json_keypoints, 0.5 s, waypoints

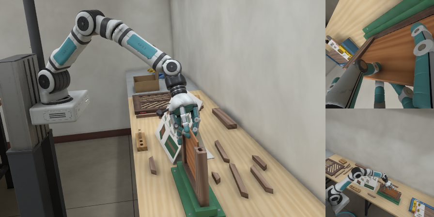R 649 -437 222, 18 -53 -83, 98 19 9, 0, tips 0 -9 145, 89 -29 145, 5 7 147, -5 6 147, -89 -29 145. Base. Camera 568 -1571 644, -1 96 -27, 100 -1 -8
{"arm": {"points": [627.3, -372.5, 320.7, 639.1, -438.6, 220.7, 659.0, -434.7, 222.5], "thumb": [0.0, -8.6, 144.9], "index": [89.3, -29.1, 145.3], "middle": [5.5, 6.5, 146.7], "ring": [-4.7, 5.8, 146.9], "little": [-88.9, -28.9, 145.2]}, "base": [0.0, 0.0, 0.000]}

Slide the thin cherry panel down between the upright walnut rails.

{"arm": {"points": [627.9, -371.3, 309.3, 619.7, -442.0, 208.1, 678.6, -430.3, 213.1], "thumb": [5.0, 23.4, 117.9], "index": [89.0, -29.1, 145.4], "middle": [-17.1, -18.1, 119.7], "ring": [20.5, -28.9, 100.0], "little": [-89.3, -29.5, 145.2]}, "base": [0.1, 0.2, 0.000]}
